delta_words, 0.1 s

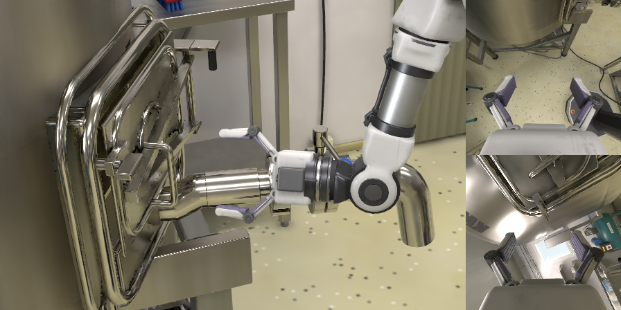R -50 566 902, -98 0 21, -10 88 -46, 96. L -260 495 325, -21 64 74, 97 5 23, 96. Camera 1687, -3 51 86, 100 5 0

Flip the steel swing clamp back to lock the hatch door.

R right 2 L right 0
